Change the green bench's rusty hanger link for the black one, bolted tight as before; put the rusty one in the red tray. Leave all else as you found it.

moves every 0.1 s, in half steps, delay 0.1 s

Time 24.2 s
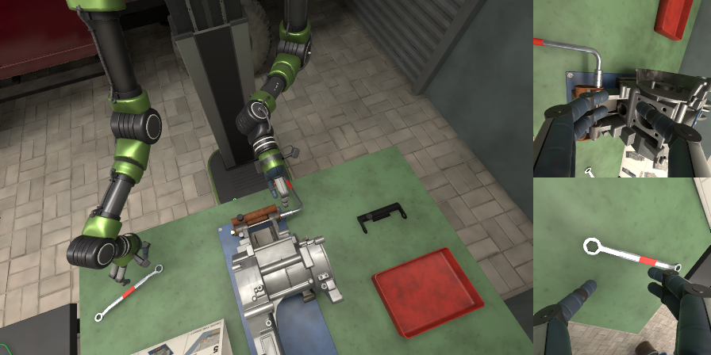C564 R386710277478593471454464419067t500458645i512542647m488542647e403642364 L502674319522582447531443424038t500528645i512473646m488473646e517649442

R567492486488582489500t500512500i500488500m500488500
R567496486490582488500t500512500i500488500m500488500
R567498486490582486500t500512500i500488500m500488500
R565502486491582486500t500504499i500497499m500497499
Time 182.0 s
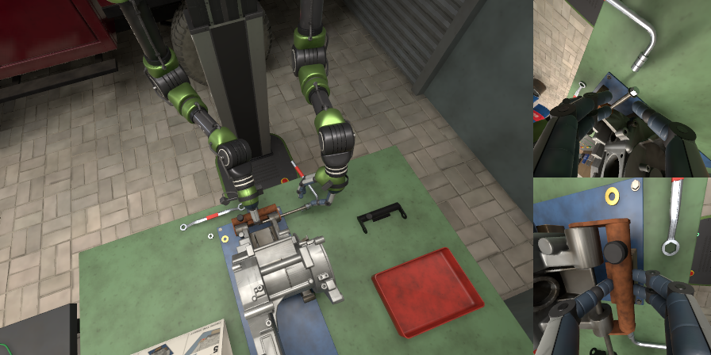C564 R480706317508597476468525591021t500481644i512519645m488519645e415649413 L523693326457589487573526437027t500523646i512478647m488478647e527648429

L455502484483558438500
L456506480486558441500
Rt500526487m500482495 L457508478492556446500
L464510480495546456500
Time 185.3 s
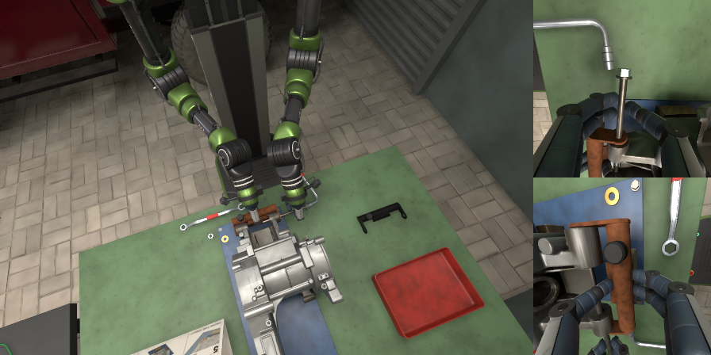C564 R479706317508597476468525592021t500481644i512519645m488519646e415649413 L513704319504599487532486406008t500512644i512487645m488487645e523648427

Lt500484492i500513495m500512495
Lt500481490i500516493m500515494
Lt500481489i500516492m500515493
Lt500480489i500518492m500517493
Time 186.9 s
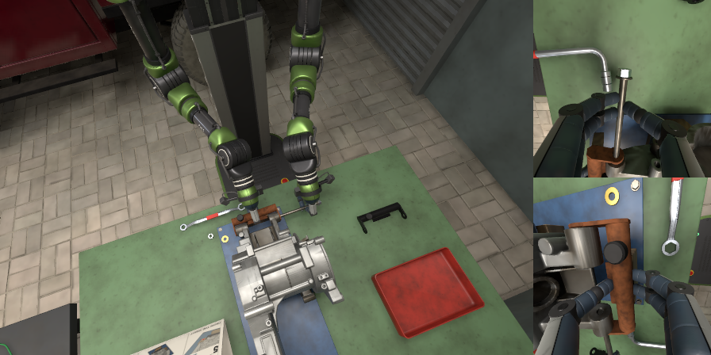C564 R479706317508597476468525592021t500481644i512519645m488519646e415649413 L525704323504599487532486406003t500509642i512489645m488488645e525649433

Ri500481493m500482493 L557498522
L543498516
L526496509
hold
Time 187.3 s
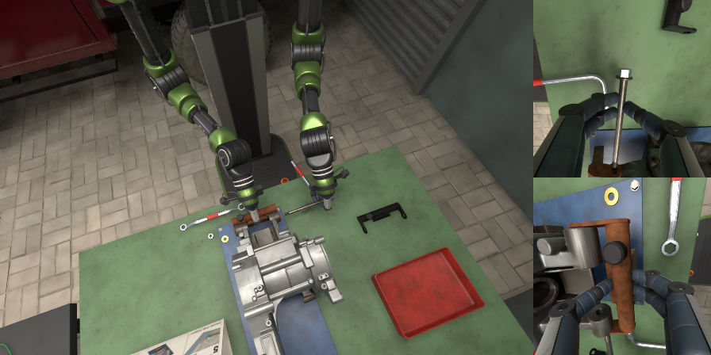C564 R479707317508597477468525592021t500481644i512519645m488519646e415649413 L535704326504599487532486406003t500509642i512489645m488488645e526649437

hold
hold
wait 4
Lt500481490m500519491
hold
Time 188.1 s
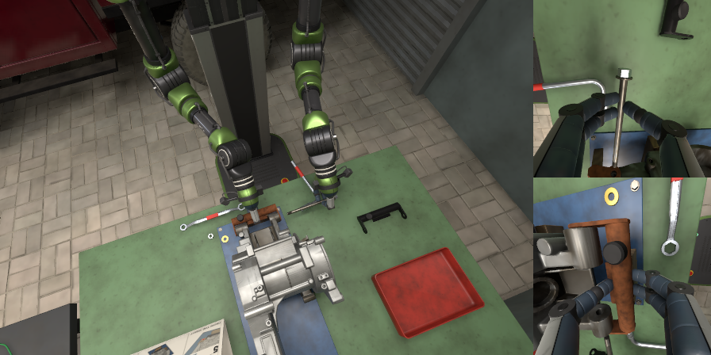C564 R479707317508597477468525592021t500481644i512519645m488519645e415649413 L537704327505599487532486406003t500509642i512489645m488488645e526649437

R497498505 L499494503
R495494512 L500480506
R491490524 L501464510
R487482540 L504448513
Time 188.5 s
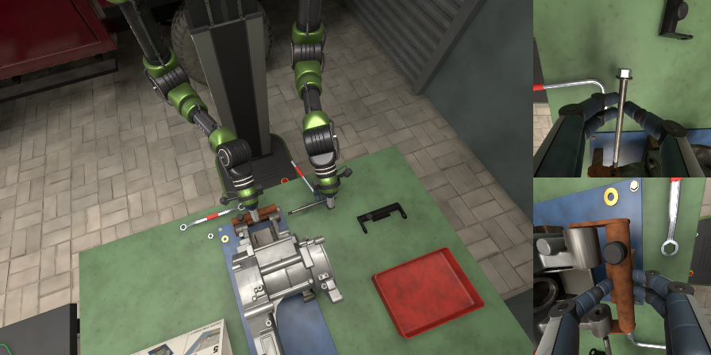C564 R479707317508597477468525592021t500481644i512519645m488519645e415649413 L537703327505599487532486406003t500509642i512489645m488489645e526649437

R483468547 L505440515
R483454547 L503434518
R488444535 L503436516
R492440521 L505442515
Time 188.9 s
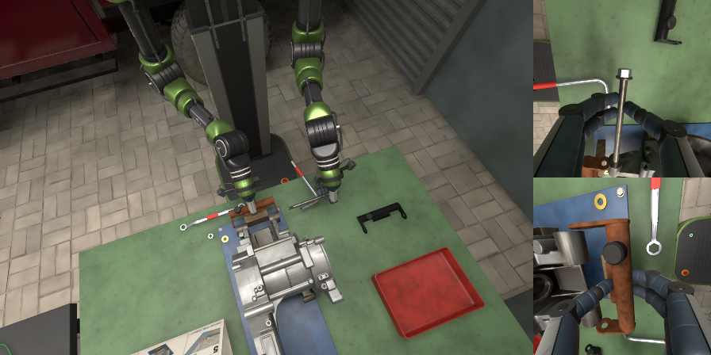C564 R477703324508597476468525592021t500481644i512519645m488519646e410648418 L538694329504599486532486406003t500509643i512489645m488489645e526649439

R497440511 L504452511
R500446506 L503462510
R502460506 L502472508
R499476504t500527486m500482494
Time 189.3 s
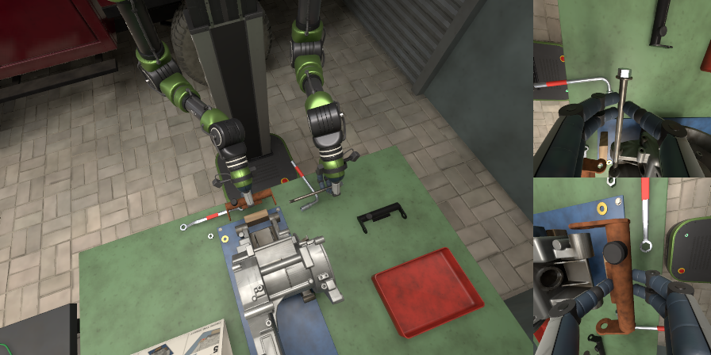C564 R476694326508597476469525592021t500481644i512519645m488519645e408647420 L538686331505599487532486406003t500509642i512489645m488489645e526649440

L499492504
hold
hold
hold
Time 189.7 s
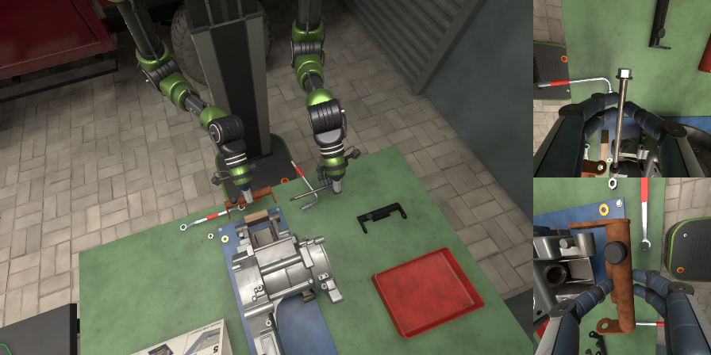C564 R476692327508597477468525592021t500481644i512520645m488519646e408647420 L538684331505599487532486406003t500509643i512489645m488489645e526649440

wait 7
R497476511
R494456521
R492438528
R490434530
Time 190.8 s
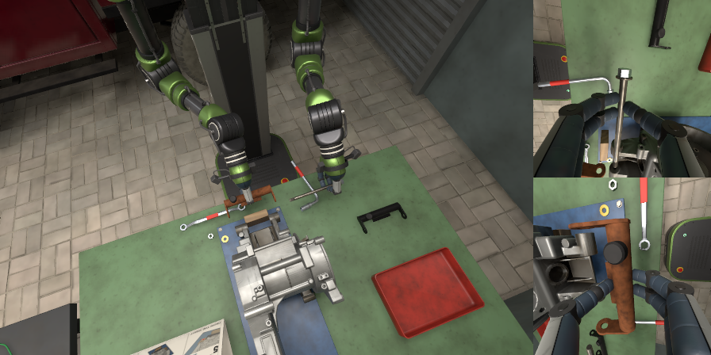C564 R476689328508597476469525592021t500481644i512520645m488520646e408647421 L538684331505599487532486406003t500509642i512489645m488489645e526649440

R492438528
R492448521
R496466514 Li500520490m500520490
hold
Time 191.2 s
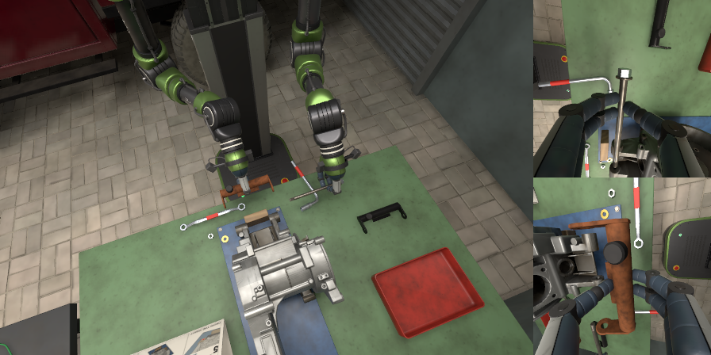C564 R474680332508597476469525592021t500481644i512520645m488520646e405646422 L538684331505599487532486406003t500509643i512489645m488489645e526649440

R499492504
hold
hold
B502502503
B506506513
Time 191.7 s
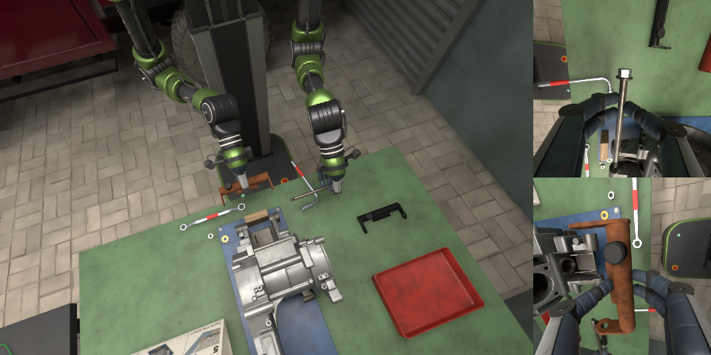C564 R474678332508597476469525592021t500481644i512520645m488520646e405646422 L538684331505599487532486406003t500509643i512489645m488489645e526649440

B513513528
B519521544
B525528557
B529534566
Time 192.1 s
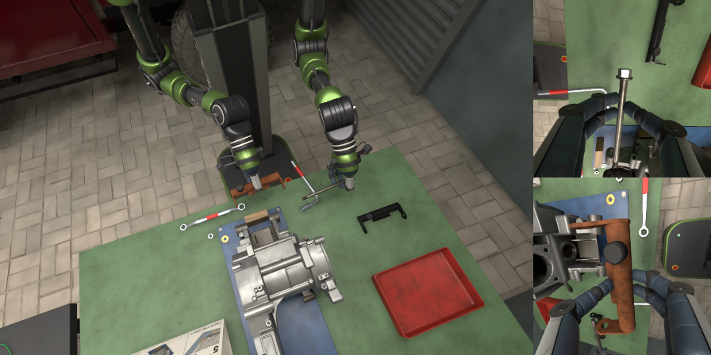C564 R486678331510597477462525589021t500481644i512520645m488520646e413646415 L551683334506599487539486409003t500509643i512489645m488489645e532649441

B532537573
B533539577
B533538577
B531536574
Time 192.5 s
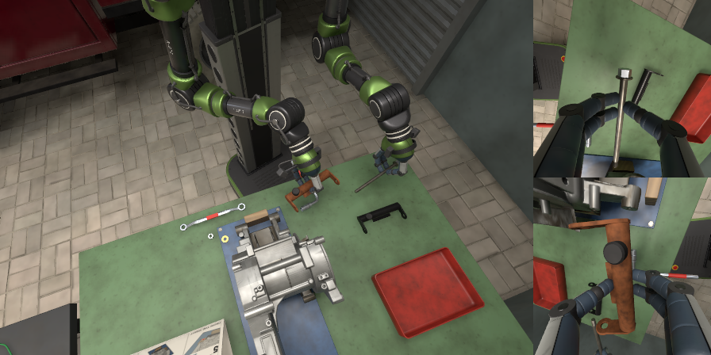C564 R528678330514597480445525580021t500481644i512520645m488520646e437646398 L590684346508599489556486419003t500509643i512489645m488489645e549649447

B528533567
B524528557
Lt500481491 B520522545
B514514531
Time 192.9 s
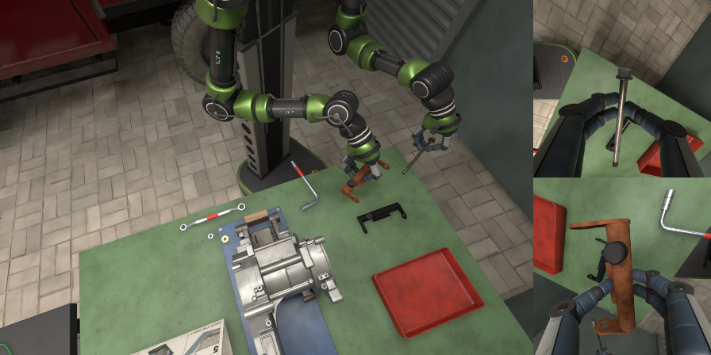C564 R565678338517597482431525568021t500481644i512520645m488520646e463646387 L624684366510599490571486431003t500509643i512489645m488489645e563649457

B507507515
hold
hold
hold
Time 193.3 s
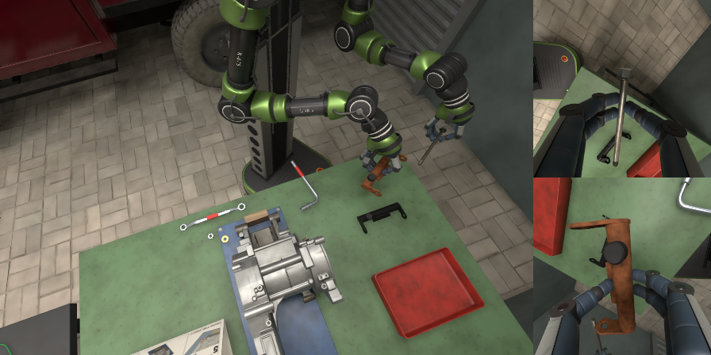C564 R576678341518597483427525564021t500481644i512520645m488520646e471646385 L633684373510599491575486435003t500510643i512490645m488489645e567649460

hold
hold
Ri500482494
hold
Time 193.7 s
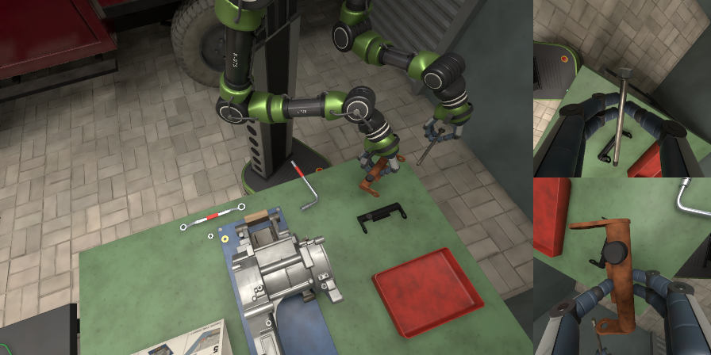C564 R575678341518597484427525564021t500481644i512520645m488520646e471646385 L632684372511599491575486435003t500510643i512490645m488489645e567649460

hold
hold
hold
hold
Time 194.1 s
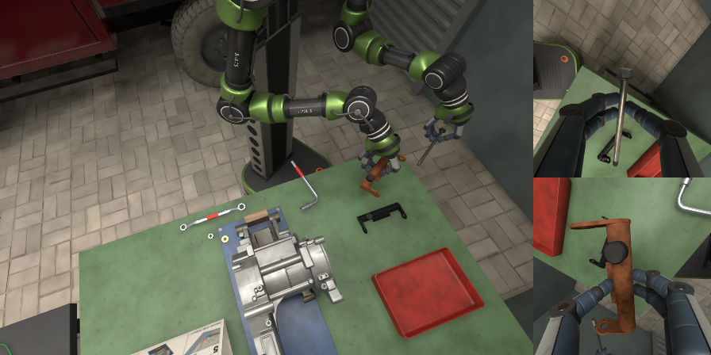C564 R576678341518597483427525564022t500481644i512520646m488520646e471646385 L632684372511599491575486435003t500510643i512490645m488489645e567649460

hold
R510506472501506502500
R523518439499512503500
R536530401499518504500
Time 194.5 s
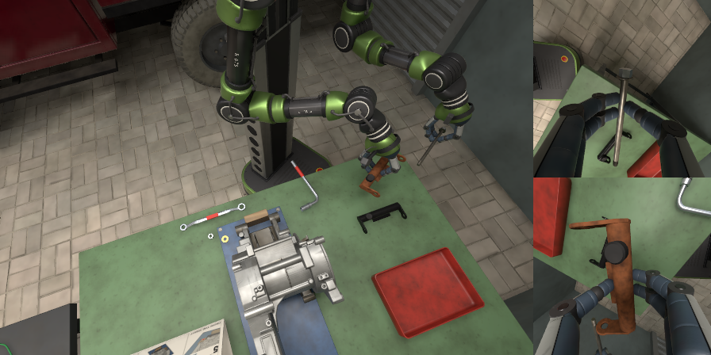C564 R576678340518597484427525564022t500481644i512520646m488520646e472646385 L632684372511599491575486435003t500510643i512490645m488489645e567649460

R545536381499520504500
R547540368502520506500
R548540364502520506500
R545538362504520505500 Lt500480489i500518491
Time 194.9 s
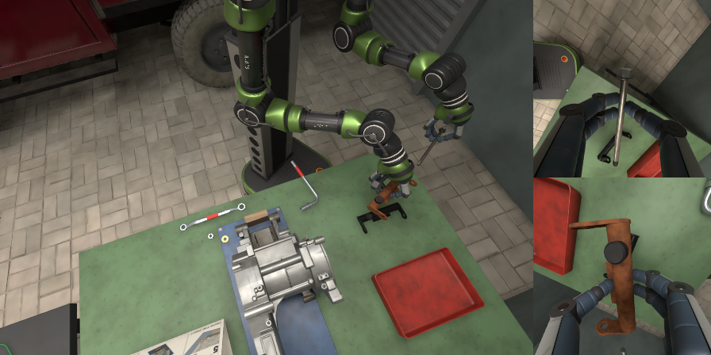C564 R583685322513598482434522572022t500481644i512520646m488520646e487649382 L632684372511599491575486435003t500510643i512490645m488489645e567649460

R545536362504518505500
R545536362504518505500
R545536361506516505500
R542534359505516503500
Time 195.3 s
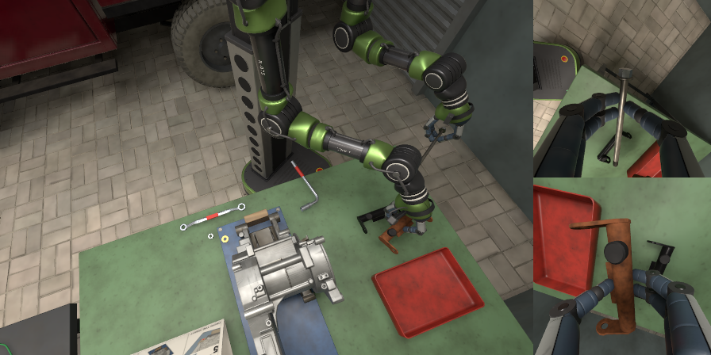C564 R591692299508598484441518579022t500481644i512520646m488520646e504648371 L632684372511599491575486435003t500510643i512489645m488489645e567649460

R540532360507514502500
R538528365507512502500
R533524375507512502500
R526516396506510500500
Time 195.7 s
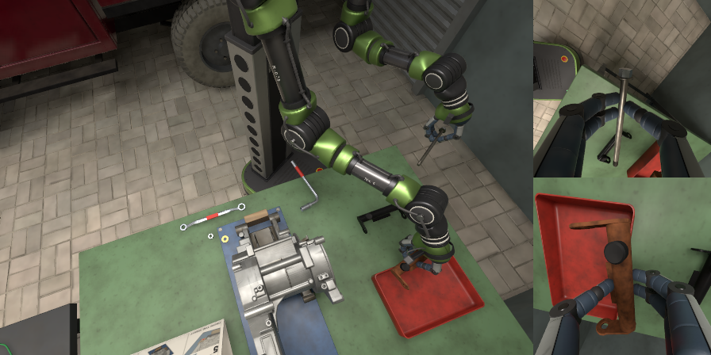C564 R598700276505599488448512584022t500481644i512520646m488520646e521642354 L632684372511599491575486435003t500510643i512489645m488489645e567649460

R519510421504508499500
R512502452
hold
hold
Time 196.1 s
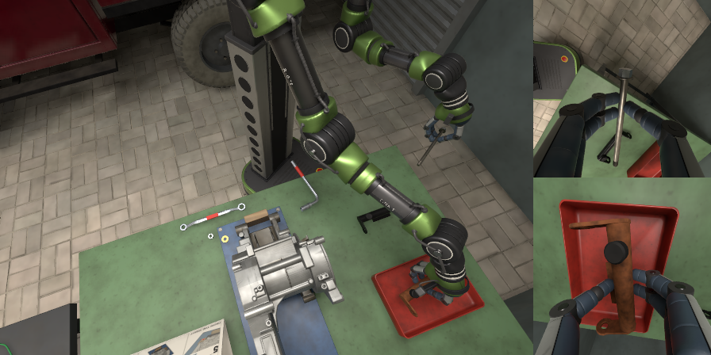C564 R601703260504600492452509587022t500481644i512520646m488520646e530633341 L632684372511599491575486435003t500510643i512489645m488489645e567649460

R499494503500500500500
hold
hold
hold
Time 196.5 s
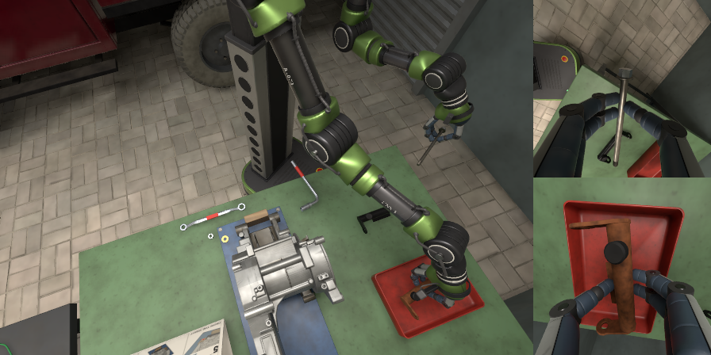C564 R602703259504600492452509587022t500481644i512520646m488520646e531632340 L632684372511599491575486435003t500510643i512489645m488489645e567649460

hold
hold
R499490504
hold
hold
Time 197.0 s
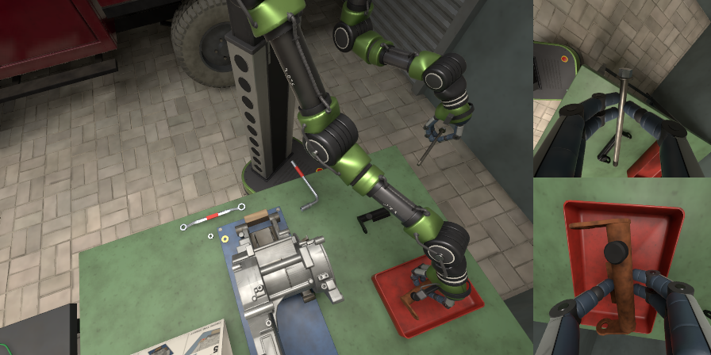C564 R602703259504600492452509587022t500481644i512520646m488520646e531632340 L632684372511599491575486435003t500510643i512489645m488489645e567649460

hold
hold
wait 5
R499510503
R499530503
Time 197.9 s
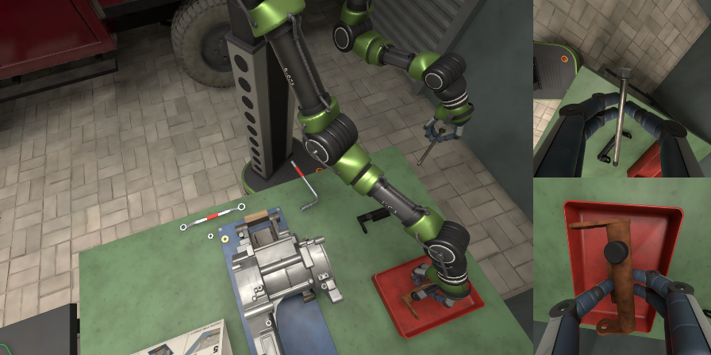C564 R602703260504600492452509587022t500481644i512520646m488520646e531632340 L632684372511599491575486435003t500510643i512489645m488489645e567649460

R499550503
R499558503
R499556503
R499548503
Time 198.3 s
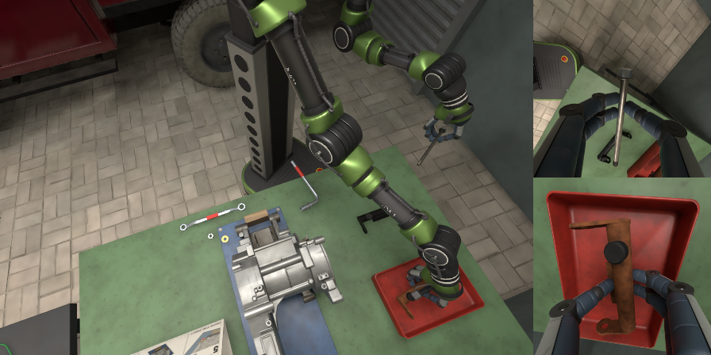C564 R602712259504600492452509587022t500481644i512520646m488520646e533630338 L632684372511599491575486435003t500510643i512489645m488489645e567649460

R499534503
R499524504
R499516503
R499512503
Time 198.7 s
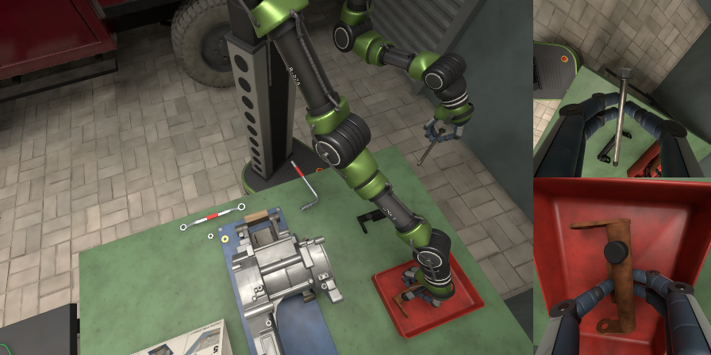C564 R602719260504600492452509587022t500481644i512520646m488520646e536627335 L632684372511599491575486435003t500510643i512489645m488489645e567649460

R499506503
hold
hold
hold
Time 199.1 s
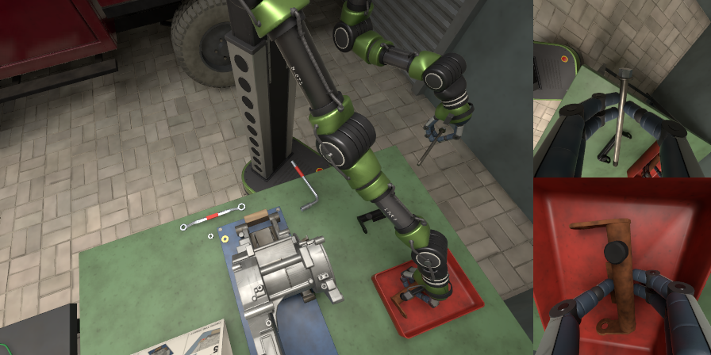C564 R602721260504600492452509587022t500481644i512520646m488520646e538625334 L632684372511599491575486435003t500510643i512489645m488489645e567649460

hold
R499494503
R499496503
hold
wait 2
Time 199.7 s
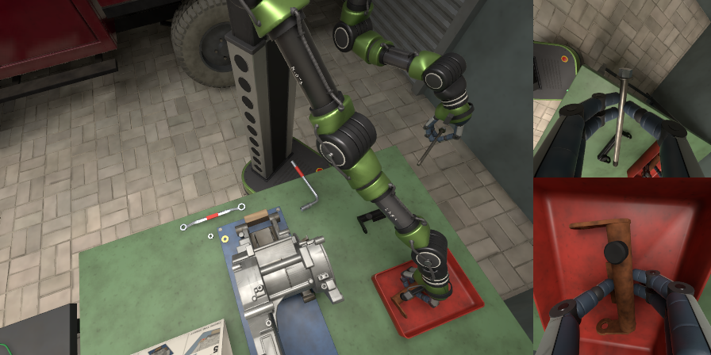C564 R602721260504600492452509587022t500481644i512520646m488520646e538624333 L632684372511599491575486435003t500510643i512489645m488489645e567649460

R497500503t500520490i500485495m500485495
Rt500507498i500495499m500495499
Rt500499500i500501500m500501500
Rt500498500i500502500m500502500
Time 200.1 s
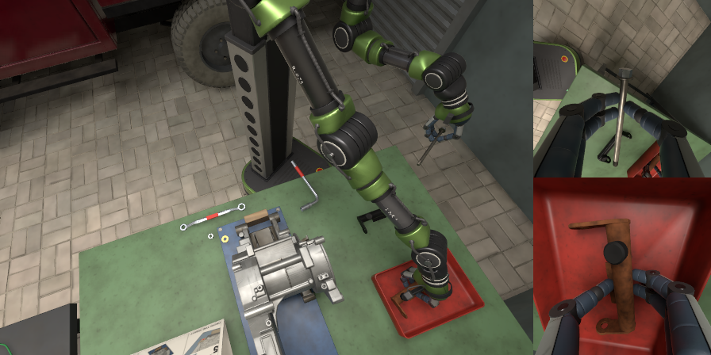C564 R602721260504600492452509587022t500481644i512520646m488520646e538624333 L632684372511599491575486435003t500510643i512489645m488489645e567649460

Rt500497500i500504500m500504500
hold
Rt500498500m500504501
Ri500503501m500504501
R497498503t500498500i500504501m500505501
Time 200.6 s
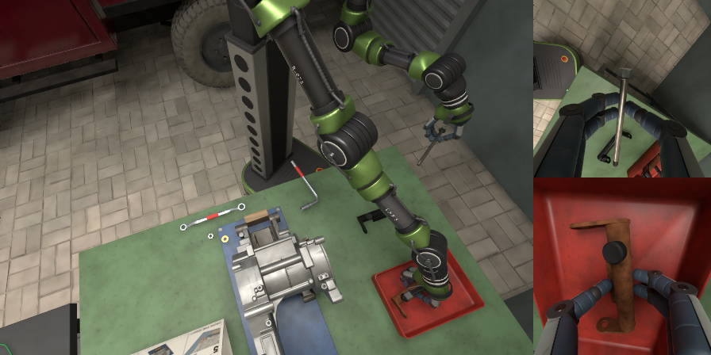C564 R602721259504600492452509587028t500477644i512523645m488522645e538624333 L632684372511599491575486435003t500510643i512489645m488489645e567649460

R497492503i500505501m500506501
R497482503
R497464503i500503500m500504501
R499450503t500499500i500499500m500501500
R497458503t500498501i500499500m500499500
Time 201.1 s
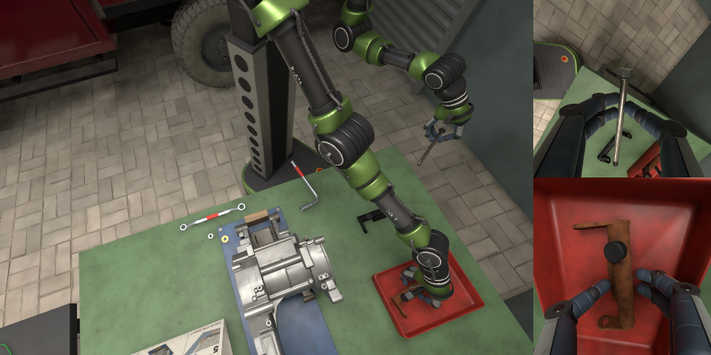C564 R602719259504600492452509587035t500476644i512527646m488527646e537626335 L632684372511599491575486435003t500510643i512489645m488489645e567649460

R497474503t500497501m500499500
R499490503
Ri500501500
Rt500499500
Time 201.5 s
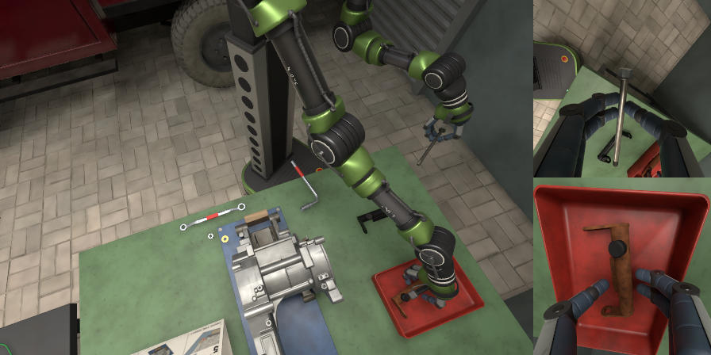C564 R602714260504600492452509587037t500473645i512526646m488527647e534629337 L632684372511599491575486435003t500510643i512489645m488489645e567649460

hold
R497480509t500497500i500502500m500502500
R494450523500502500500
R490440555501506502500
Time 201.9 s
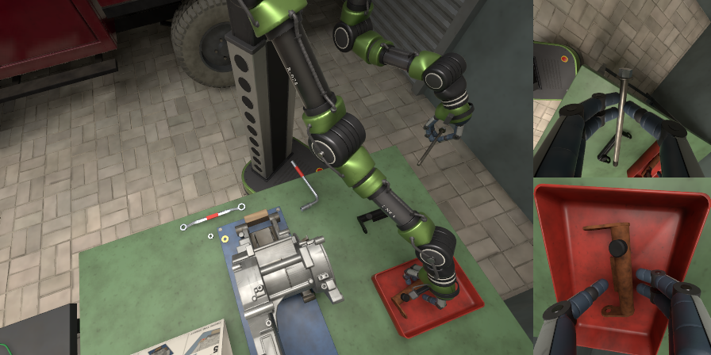C564 R602714260504600492452509587039t500472645i512527646m488527647e534629338 L632684372511599491575486435003t500510643i512489645m488489645e567649460

R481454600503510503500
R472484639504514505500
R465502659504514505500
R463512664503514503500
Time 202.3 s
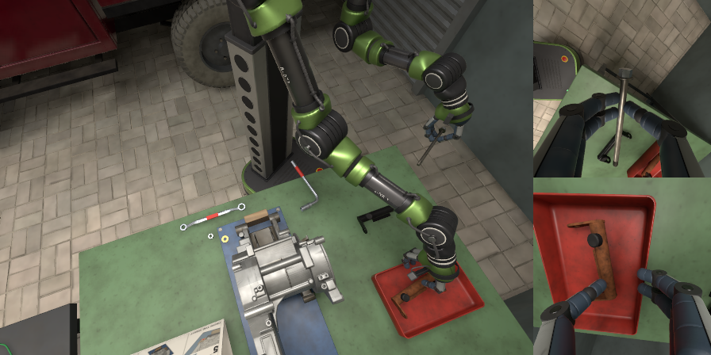C564 R599706273502600493456508589042t500470645i512529646m488529647e526638350 L632684372511599491575486435003t500510643i512489645m488489645e567649460

R461518665503514501500
R461520659500512500500
R461520650499512498500
R464518633499510498500
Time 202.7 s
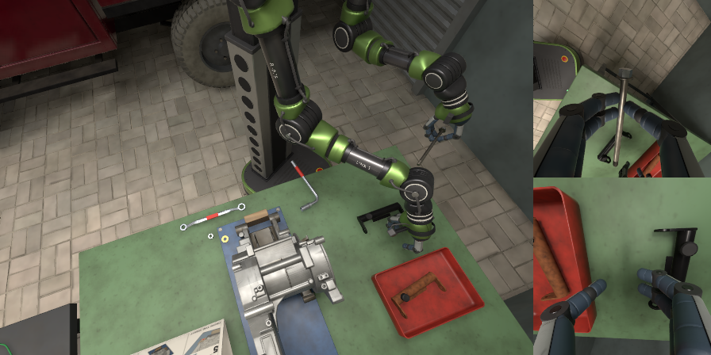C564 R593708300501600493463507593042t500470645i512529646m488529647e513646366 L632684372511599491575486435003t500510643i512489645m488489645e567649460

R468514608501508497500
R477510574
R488504541
hold
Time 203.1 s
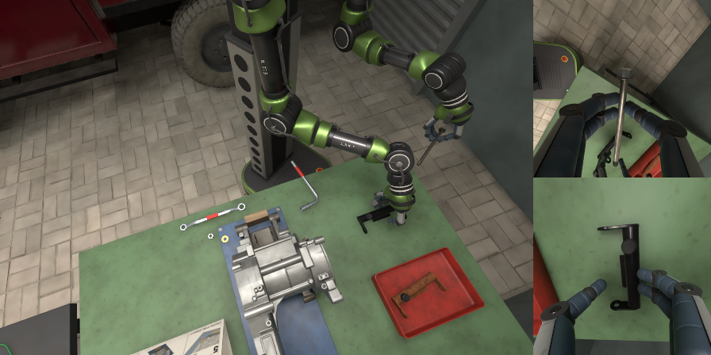C564 R588711319502600492468508594042t500470645i512529646m488529647e502649374 L632684372511599491575486435003t500510643i512489645m488489645e567649460

hold
hold
hold
hold
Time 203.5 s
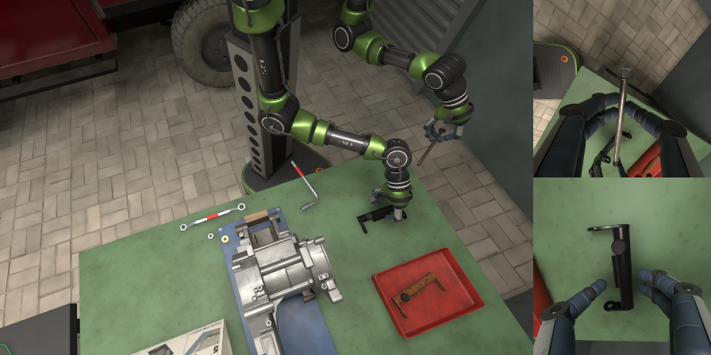C564 R588711321502600493468507594042t500470645i512529646m488529647e501649375 L632684372511599491575486435003t500510643i512489645m488489645e567649460

hold
R498500501
hold
hold
R498500501
hold
Lt500480490i500517492m500520489
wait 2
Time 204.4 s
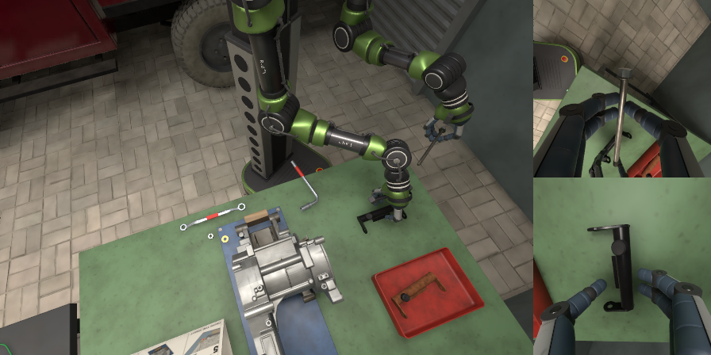C564 R588712321502600493468507594042t500470645i512529646m488529647e501649375 L632684372511599491575486435003t500510643i512489645m488489645e567649460

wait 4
R498510501
R498524501499502498500
R500536500
R501542502
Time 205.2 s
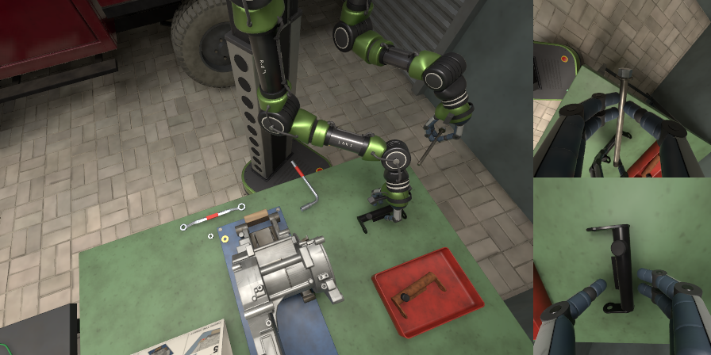C564 R588713321502600493468507594042t500470645i512529646m488529647e502649375 L632684372511599491575486435003t500510643i512489645m488490645e567649460

R501540502
R499536503500502500500
R501528502
R498522501
